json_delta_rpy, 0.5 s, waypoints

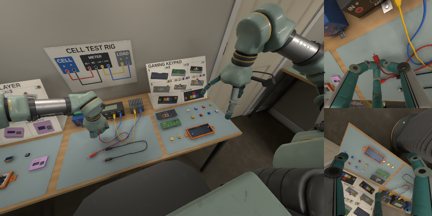R 335 -381 284, 0 0 -100, 0 100 0, 142, tips 0 -82 147, 71 41 147, -71 41 147. L 549 150 57, 17 20 -96, 6 -98 -19, 5, tips 0 12 145, 4 -8 144, -7 -8 144. Base. Camera 101 -32 590, 65 -26 -71, -37 -93 0

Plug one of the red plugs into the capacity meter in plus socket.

{"right": {"position": {"x": 0.0, "y": -0.2, "z": -0.1}}, "left": {"position": {"x": 67.7, "y": -4.8, "z": -13.6}, "rotation": {"roll": -0.4, "pitch": 0.3, "yaw": 0.0}, "grip": 0.07, "thumb": {"thumb_x": 0.0, "thumb_y": -19.4, "thumb_z": -11.5}, "index": {"index_x": -18.8, "index_y": 16.0, "index_z": -16.1}, "middle": {"middle_x": 20.1, "middle_y": 15.0, "middle_z": -16.1}}}
